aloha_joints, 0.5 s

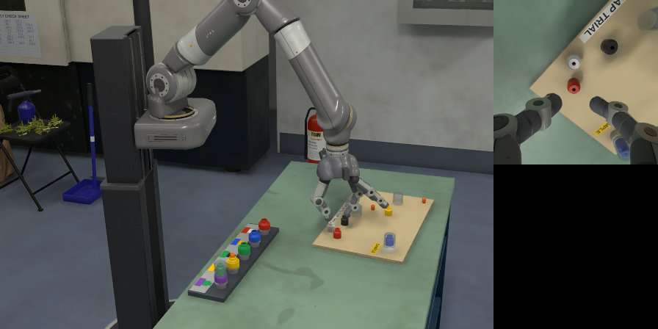R joints 21 42 -5 103 -1 40 -66, 565 -227 910, 3 1 -100, 92 40 4, 34, tips 0 -29 176, 30 122 159, 0 28 178, -30 125 157. Torso joints 835. Base. Camera 561 -1900 1718, -14 92 -37, 99 13 -3
[0.367, 0.729, -0.089, 1.796, -0.025, 0.695, -1.146, 0.22, 0.000, -0.029, 0.176, 0.030, 0.122, 0.159, 0.000, 0.028, 0.178, -0.030, 0.125, 0.157, 0.835, 0.000, 0.000, 0.000]

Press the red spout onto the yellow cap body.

[0.373, 0.761, -0.082, 1.791, -0.014, 0.663, -1.142, 0.22, 0.000, -0.030, 0.176, 0.030, 0.125, 0.156, 0.000, 0.028, 0.178, -0.030, 0.124, 0.157, 0.835, 0.000, 0.000, 0.000]
